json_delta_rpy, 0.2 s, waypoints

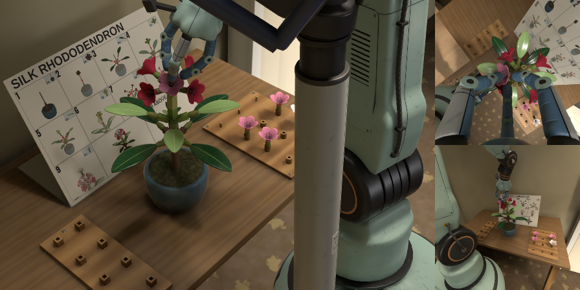R 391 -10 351, 23 31 -92, 44 -88 -19, 19, tips 0 -18 146, 16 9 147, -15 8 146. Base. Camera -293 659 1016, 49 -56 -66, -75 -66 0

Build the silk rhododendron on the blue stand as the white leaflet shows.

{"arm": {"position": {"x": -6.0, "y": 0.9, "z": 12.9}, "thumb": {"thumb_x": 0.0, "thumb_y": -0.9, "thumb_z": 0.1}, "index": {"index_x": 0.1, "index_y": 0.0, "index_z": -0.7}, "middle": {"middle_x": -0.7, "middle_y": 0.4, "middle_z": -0.2}}}
